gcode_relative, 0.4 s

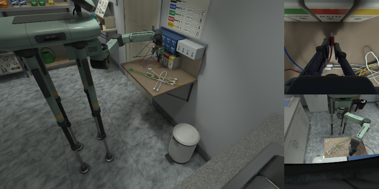R 803 47 879, 21 1 -98, 2 -100 -1, 13. Base. Camera -9 -960 1495, 41 66 -63, 86 -51 2

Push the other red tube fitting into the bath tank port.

G91 G1 X16.1 Y3.5 Z-10.1 A0.0 B0.4 C0.6 S0.0
